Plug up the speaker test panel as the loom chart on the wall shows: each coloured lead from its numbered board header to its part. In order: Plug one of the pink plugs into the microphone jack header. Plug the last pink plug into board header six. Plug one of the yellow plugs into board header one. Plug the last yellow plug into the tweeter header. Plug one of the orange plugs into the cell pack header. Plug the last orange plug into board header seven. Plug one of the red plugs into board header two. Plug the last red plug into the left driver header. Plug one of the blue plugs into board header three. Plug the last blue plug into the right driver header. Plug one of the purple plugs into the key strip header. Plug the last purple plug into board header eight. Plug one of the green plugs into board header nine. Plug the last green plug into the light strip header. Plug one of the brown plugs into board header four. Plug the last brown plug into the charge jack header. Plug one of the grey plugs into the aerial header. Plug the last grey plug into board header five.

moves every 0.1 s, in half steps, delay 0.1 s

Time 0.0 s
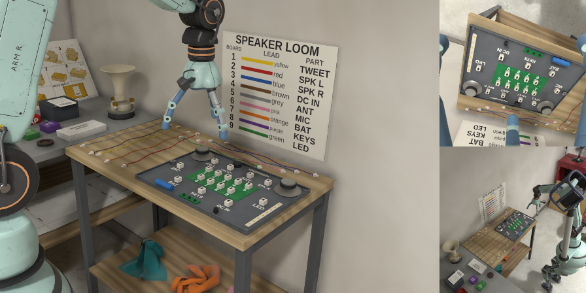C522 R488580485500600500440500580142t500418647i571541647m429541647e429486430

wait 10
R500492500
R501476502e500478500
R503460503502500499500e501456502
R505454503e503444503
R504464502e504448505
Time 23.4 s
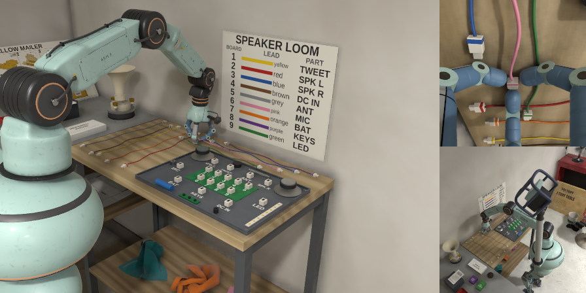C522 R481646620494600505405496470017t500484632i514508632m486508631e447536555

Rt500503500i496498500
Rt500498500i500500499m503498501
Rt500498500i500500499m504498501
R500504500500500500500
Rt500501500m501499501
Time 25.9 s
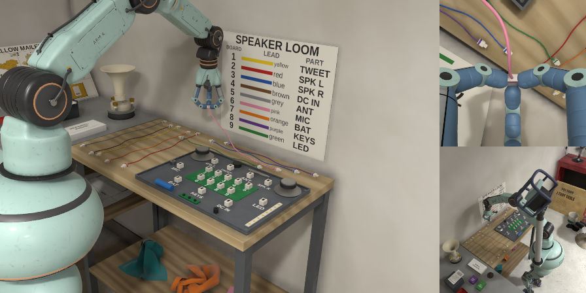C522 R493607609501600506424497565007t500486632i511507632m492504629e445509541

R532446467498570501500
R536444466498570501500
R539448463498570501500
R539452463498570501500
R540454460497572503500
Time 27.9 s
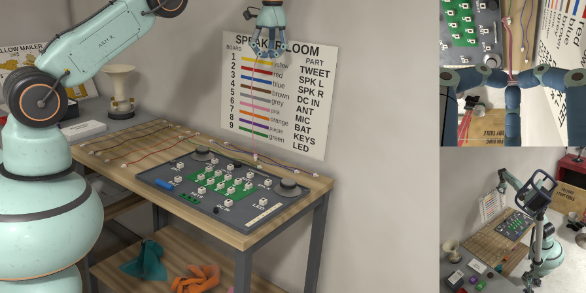C522 R536555567500600500596500529007t500486632i511507632m493504630e464513522

R439496555t500506496i491491490m501501501
R424498566
R424500566
R426500564t500507495i490490489m502500500
R426500564t500506496i491490490
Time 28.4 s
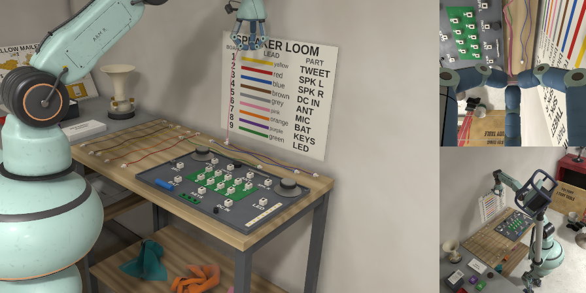C522 R519554582500600499596500530008t500486632i511507632m492504630e452503527

R423498567m501501501
R423500567
R426500564
R429500562
R441500551
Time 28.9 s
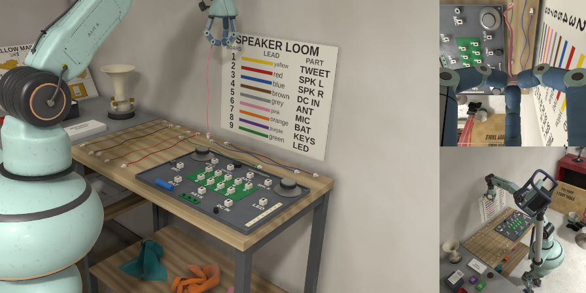C522 R498554599501600499596500530008t500486632i511507632m493505630e442501534

R453500538
R452500521
R444500509
R439498503
R438498501
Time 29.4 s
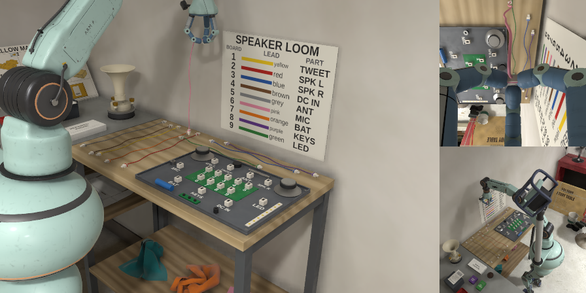C522 R483554607500600499596500530008t500486632i511506632m493505630e434496534

R439498503i490490489m501500501
R437500504i491491490m500500501
R437500504
R437498504
R439498503
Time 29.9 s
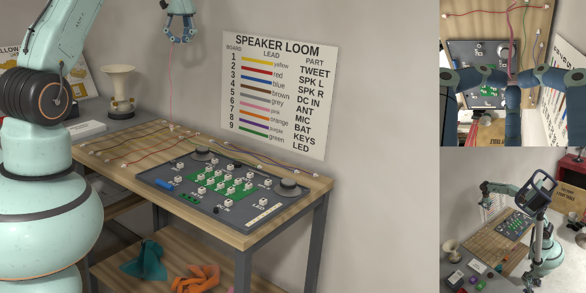C522 R466554607501600500596500530008t500486632i511507632m492505630e425489530

R439500503
R440500504
R437500504
R437500504
R437498504
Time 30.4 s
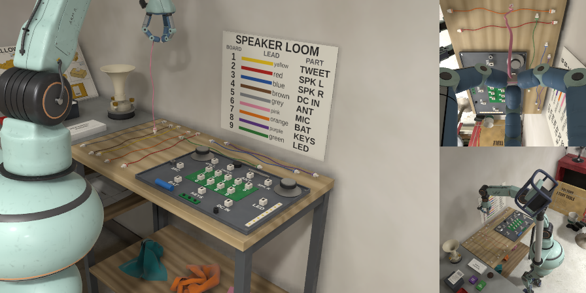C522 R449554608501600500596500530008t500486632i511507632m492505630e418484527

R437498504
R439500503
R437500504
R437500504
R439500503
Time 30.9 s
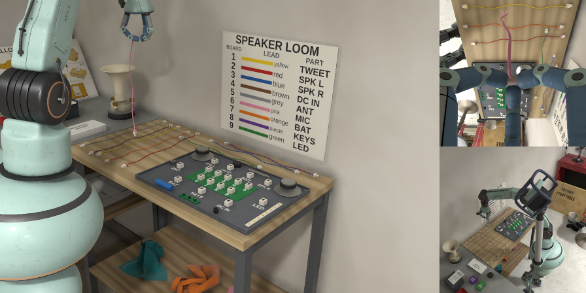C522 R432553609501600499596499530008t500486632i511507632m492505630e412482525

R439500503
R437498504
R442500503
R464500502
hold
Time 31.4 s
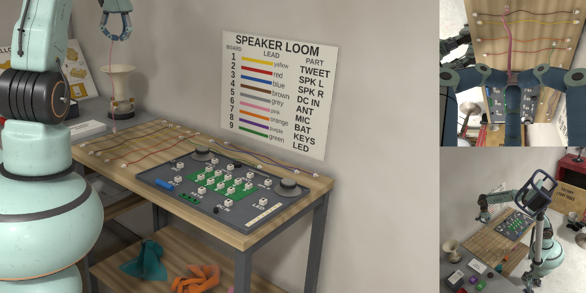C522 R416553610501600499596499530008t500486632i511507632m492505630e407481524

R500500500
hold
hold
R502508499
R505524496
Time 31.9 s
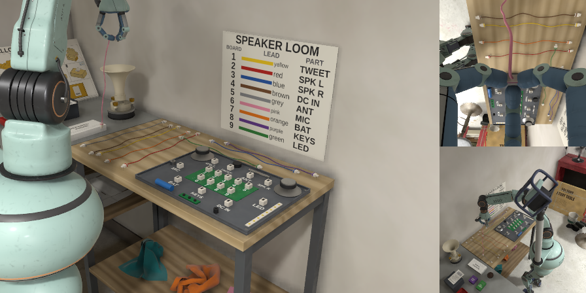C522 R415554610500600500596500530008t500486632i511507632m492505630e407481524

R512538490
R521550482
R536554469
R550552454t500507495i490490489m500499501
R558546445t500508495i489490488m501498500
